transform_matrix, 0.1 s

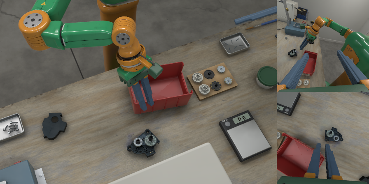R 432 -128 1026, 40 12 -91, 27 -96 -1, 12. L 359 117 1235, -23 -91 -36, -92 9 37, 80. Camera 801 -346 1896, -41 21 -88, 40 92 4
right matrix: 0.876 0.265 0.403 0.432 0.239 -0.964 0.116 -0.128 0.419 -0.006 -0.908 1.026; gripper: 0.012
left matrix: 0.307 -0.924 -0.229 0.359 -0.416 0.086 -0.905 0.117 0.856 0.373 -0.358 1.235; gripper: 0.080

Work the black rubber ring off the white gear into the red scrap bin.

right matrix: 0.836 0.413 0.361 0.458 0.377 -0.911 0.170 -0.152 0.399 -0.006 -0.917 1.019
left matrix: 0.305 -0.924 -0.229 0.358 -0.416 0.086 -0.905 0.117 0.856 0.372 -0.359 1.235
